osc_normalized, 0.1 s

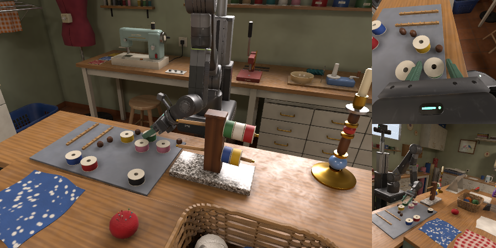R 404 -161 44, -2 -77 -64, -100 2 0, 63. Base. Camera 1212 255 570, -84 -27 -48, -31 95 0

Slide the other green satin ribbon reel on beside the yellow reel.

[0.001, 0.002, -0.027, 0.000, 0.000, 0.000, -0.14, 0.000, 0.000, 0.000]
